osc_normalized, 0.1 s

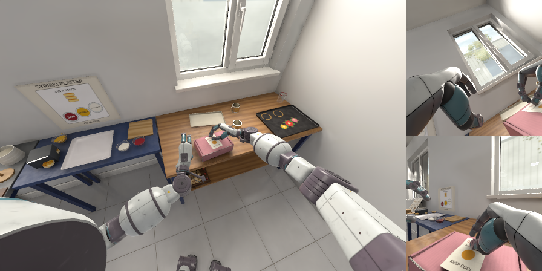R 742 66 97, -19 72 -67, 61 62 49, 5, tips 18 46 153, 30 71 155, 6 71 154. L 587 193 181, 84 21 -50, -49 -13 -86, 60, tips 21 -18 153, 30 -98 155, 6 -98 155. Base. Head 11 48. Camera 121 17 803, 65 12 -75, 18 -98 0

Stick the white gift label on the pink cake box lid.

[-0.017, -0.009, 0.001, 0.001, 0.006, -0.001, 0.49, 0.000, 0.000, 0.000, 0.000, 0.000, 0.000, 0.000, 0.000, 0.000, 0.001, 0.003, 0.002, 0.000, 0.000, 0.000, 0.00, 0.000, 0.000, 0.000, 0.000, 0.000, 0.000, 0.000, 0.000, 0.000, 0.000, 0.000, 0.000, 0.000, 0.000]
